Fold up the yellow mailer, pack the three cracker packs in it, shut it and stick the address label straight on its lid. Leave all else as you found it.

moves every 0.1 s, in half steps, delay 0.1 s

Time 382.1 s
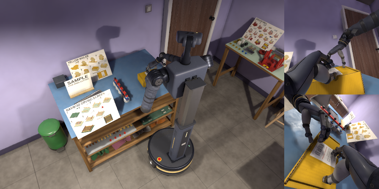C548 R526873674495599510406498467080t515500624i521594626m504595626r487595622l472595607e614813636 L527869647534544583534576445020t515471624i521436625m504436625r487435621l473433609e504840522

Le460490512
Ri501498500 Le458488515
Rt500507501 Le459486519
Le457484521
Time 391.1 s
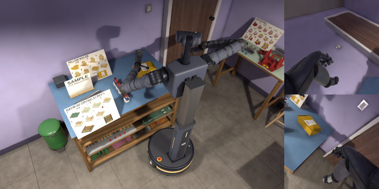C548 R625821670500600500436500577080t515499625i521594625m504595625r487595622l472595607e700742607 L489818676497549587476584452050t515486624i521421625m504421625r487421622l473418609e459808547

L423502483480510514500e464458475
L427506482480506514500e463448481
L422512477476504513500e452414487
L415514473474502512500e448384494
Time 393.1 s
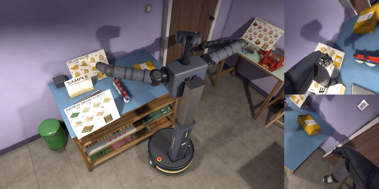C548 R625821670500600500436500577080t515499625i521594625m504595625r487595622l472595607e700742607 L403830620482598510491508401050t515486624i521421625m504421625r487421622l473418609e442748531

L441494414476478495500e499502465
L445492413478478492500e499504467
L447488411478478490500e500508469
L452488408478478490500e499514467
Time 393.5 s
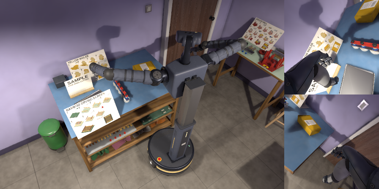C548 R625821670500600500436500577080t515499625i521594625m504595625r487595622l472595607e700742607 L391828600488599490507491401050t515486624i521421625m504421625r487421622l473418609e442749523

L458484406478476490500e501518463
L462482406480474490500e501522463
L468480404480474490500e503518465
L472478402479474488500e506514468
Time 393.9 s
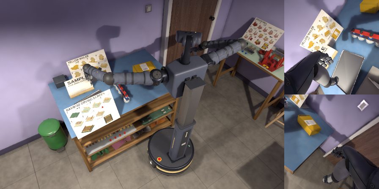C548 R625821670500600500436500577080t515499625i521594625m504595625r487595622l472595607e700742607 L383824578499597474525475406050t515486624i521421625m504421625r487421622l473418609e443754515

L476474403481474488500e504516471
L482472402481472488500e505512473
L488472400481470486500
L494468401483470485500
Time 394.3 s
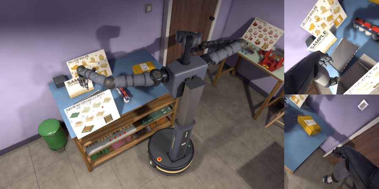C548 R625821670500600500436500577080t515499625i521594625m504595625r487595622l472595607e700742607 L379818555516591462541459418050t515486624i521421625m504421625r487421622l473418609e444756508

L498478411485474485500
L500522443490484490500
L501556475495492495500
L501544494
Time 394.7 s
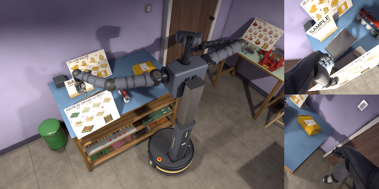C548 R625821670500600500436500577080t515499625i521594625m504595625r487595622l472595607e700742607 L380819542528587459548450428050t515486624i521421625m504421625r487421622l473418609e444757506

hold
hold
hold
hold
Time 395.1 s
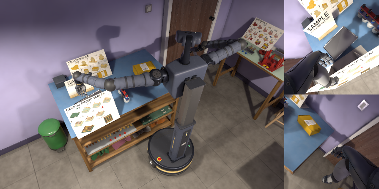C548 R625821670500600500436500577080t515499625i521594625m504595625r487595622l472595607e700742607 L380823542528586459548450428050t515486624i521421625m504421625r487421622l473418609e444758506

L500496500
L498478500
L498456500
L500444500
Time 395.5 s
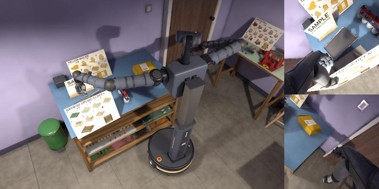C548 R625821670500600500436500577080t515499625i521594625m504595625r487595622l472595607e700742607 L379818542528587459548450428050t515486624i521421625m504421625r487421622l473418609e444757506

L502444500
L502466500
hold
hold
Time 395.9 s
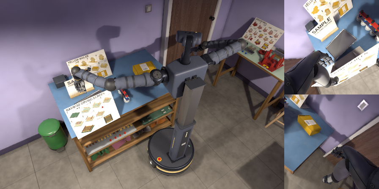C548 R625821670500600500436500577080t515499625i521594625m504595625r487595622l472595607e700742607 L380811542528587459549450428050t515486624i521421625m504421625r487421622l473418609e444756505

hold
hold
hold
L503500504502502500500
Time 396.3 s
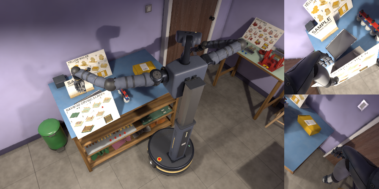C548 R625821670500600500436500577080t515499625i521594625m504595625r487595622l472595607e700742607 L379811542528587459548450428050t515486624i521421625m504421625r487421622l473418609e444756505

L504502509506504499500
L505504513510506498500
L508506517512506498500
L511508522514506497500
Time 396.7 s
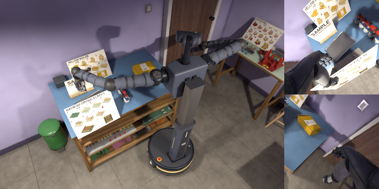C548 R625821670500600500436500577080t515499625i521594625m504595625r487595622l472595607e700742607 L381812545528589463545454423050t515486624i521421625m504421625r487421622l473418609e445757505

L512508528518508496500
L513506532522510496500
L515506534526510497500
L516506538528510496500
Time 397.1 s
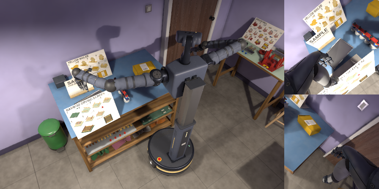C548 R625821670500600500436500577080t515499625i521594625m504595625r487595622l472595607e700742607 L383814552528593475538466414050t515486624i521421625m504421625r487421622l473418609e445758503

L516504540530510496500
L517500543532508497500
L518496545534508497500
L516490546538506498500
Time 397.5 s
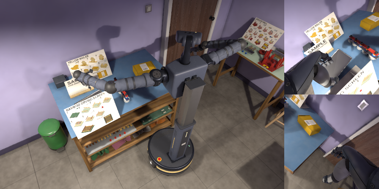C548 R625821670500600500436500577080t515499625i521594625m504595625r487595622l472595607e700742607 L387814562529596496531486406050t515486624i521421625m504421625r487421622l473418609e446759501

L514488546540504498500
L513482544540502498500
L509478543541498500500
L504474540543494499500
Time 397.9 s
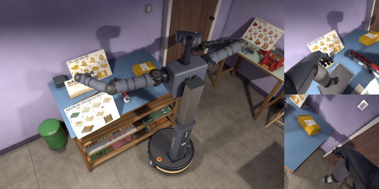C548 R625821670500600500436500577080t515499625i521594625m504595625r487595622l472595607e700742607 L390811572530593520529511405050t515486624i521421625m504421625r487421622l473418609e446760499

L499470533543490499500
L493466528543486499500
L486466523542482497500
L481466516540478498500
